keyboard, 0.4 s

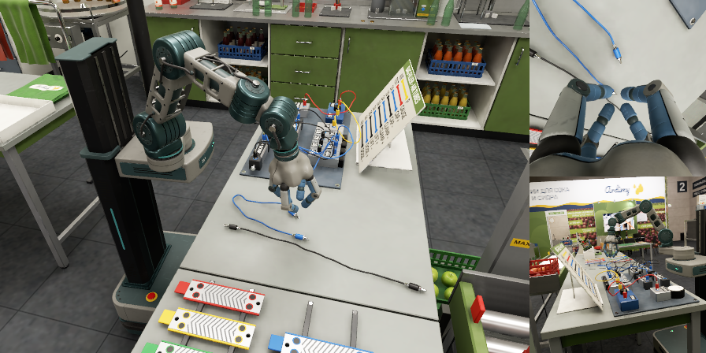R 81 622 746, 20 98 7, 90 -15 -42, 26, tips 0 -25 156, 20 0 155, 0 20 155, -21 0 155. Base. Camera 1584, 0 59 81, 100 1 0

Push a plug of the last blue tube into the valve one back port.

> a2 r2 w8 i1 e14 l7 z9 thumb 0 -3 2 index 8 0 3 middle 0 9 3 ring -8 0 3
